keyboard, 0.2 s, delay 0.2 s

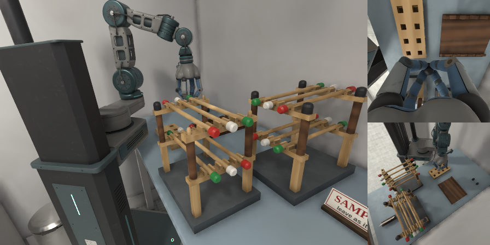R 7 219 842, 0 100 0, 93 0 -36, 16, tips 0 -17 156, 17 0 157, 0 18 157, -18 0 157. Base. Camera 431, -4 37 93, 100 10 0

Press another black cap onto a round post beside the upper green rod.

> d9 r22 s40 q1 x15
